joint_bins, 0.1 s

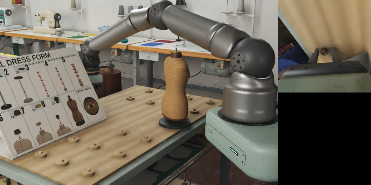R joints 71 70 27 54 -29 62 -65, 399 -591 31, 0 0 -100, -34 94 0, 40. Torso joints 571. Base. Camera 580 881 492, -24 -93 -27, -97 25 -1

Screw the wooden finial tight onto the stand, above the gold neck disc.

128 128 128 128 128 128 128 43 128 128 128 128
